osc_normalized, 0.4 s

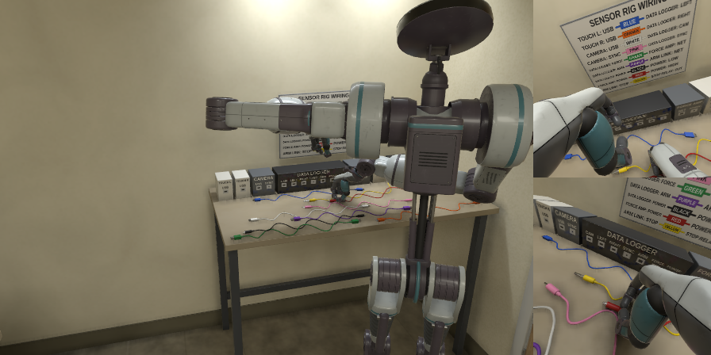R 523 315 3, -16 21 -97, 82 57 -1, 0, tips 24 47 133, 28 67 135, 9 54 82. L 532 386 217, 16 -20 -97, -78 -63 0, 11, tips 24 -36 134, 26 -81 135, 8 -54 93. Base. Camera -1293 136 817, 90 26 -36, 27 -96 -2

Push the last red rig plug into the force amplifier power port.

[0.105, -0.097, 0.238, 0.006, 0.002, -0.258, 1.00, 0.000, 0.000, 0.000, 0.000, 0.000, 0.000, 0.000, 0.011, -0.012, 0.000, 0.000, 0.000, 0.000, 0.000, 0.000, 0.81, 0.000, 0.000, 0.000, 0.000, 0.000, 0.000, 0.000, 0.000, 0.000, 0.000, 0.000, 0.000]
